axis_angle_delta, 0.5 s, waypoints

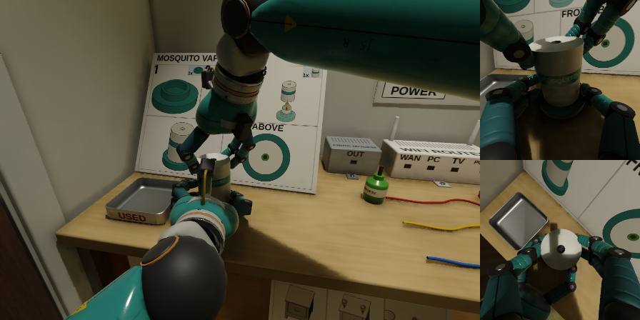R 520 201 90, 28 40 -87, 81 -58 0, 49, tips 0 -33 145, 12 32 146, -12 35 147. L 512 198 31, 91 34 -26, 31 -94 -14, 58, tips 0 38 145, 12 -38 147, -12 -36 146. Head 20 24. Camera 194 32 258, 86 31 -41, 34 -94 0

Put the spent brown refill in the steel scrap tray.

right position: 0.0 -0.1 1.7; gripper: 3.4; thumb: 0.0 3.6 -1.4; index: 0.0 -2.8 -0.8; middle: 0.0 -2.9 -0.8
left position: 0.0 0.1 -0.2; rotation: 0.01 0.97 0.24 0.2; gripper: 5.8; thumb: 0.0 0.0 0.1; index: 0.0 0.1 -0.1; middle: 0.0 -0.1 0.1
